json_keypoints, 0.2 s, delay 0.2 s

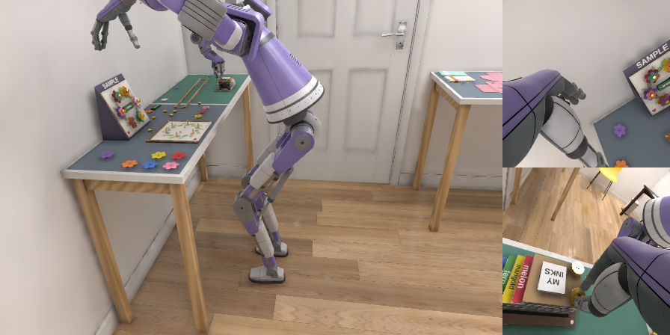R 318 -485 882, 0 1 -100, -93 36 0, 3, tips 15 33 125, 16 60 126, 7 43 74, -10 40 66. L 398 326 1182, 0 0 -100, -100 0 0, 96, tips 15 12 123, 21 -106 124, 4 -106 125, -13 -107 122. Base. Camera -210 1368 1346, 17 -86 -48, -98 -17 -5
{"right": {"points": [317.2, -485.8, 1001.5, 328.6, -489.5, 881.5, 306.7, -481.0, 881.5], "thumb": [15.2, 33.2, 124.7], "index": [15.8, 59.8, 125.8], "middle": [6.5, 43.5, 73.9], "ring": [-9.9, 40.1, 65.9]}, "left": {"points": [398.3, 325.3, 1301.5, 340.5, 325.6, 1181.4, 456.5, 325.5, 1181.7], "thumb": [15.0, 12.0, 123.1], "index": [21.1, -105.7, 124.2], "middle": [4.0, -106.2, 125.3], "ring": [-12.5, -106.9, 121.5]}, "base": [0.0, 0.0, 0.000]}

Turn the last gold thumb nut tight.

{"right": {"points": [316.6, -486.0, 992.4, 324.8, -495.1, 872.5, 310.7, -476.4, 872.4], "thumb": [15.5, 33.5, 124.8], "middle": [6.5, 43.7, 73.6], "ring": [-9.9, 40.7, 66.6]}, "left": {"points": [398.8, 325.3, 1299.7, 340.7, 325.3, 1179.7, 456.7, 325.3, 1179.6]}}
